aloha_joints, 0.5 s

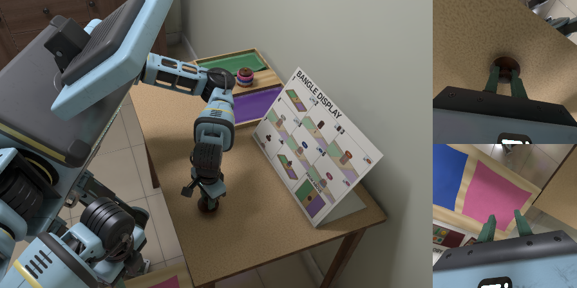R joints 141 75 -93 139 106 -97 80, 333 -303 219, 0 1 -100, 26 97 1, 40. L joints 99 22 -84 110 -109 94 -44, 419 42 38, 0 0 -100, -76 65 0, 24. Torso joints 371. Base. Camera 595 -605 1011, -16 66 -73, 97 24 1
[1.728, 0.377, -1.470, 1.913, -1.895, 1.647, -0.775, 0.22, 2.454, 1.315, -1.626, 2.430, 1.857, -1.687, 1.390, 0.37, 0.371, 0.000, 0.000, 0.000]

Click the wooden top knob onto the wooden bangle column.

[1.772, 0.624, -1.390, 2.080, -1.795, 1.685, -0.861, 0.11, 2.454, 1.315, -1.626, 2.430, 1.857, -1.687, 1.390, 0.37, 0.371, 0.000, 0.000, 0.000]
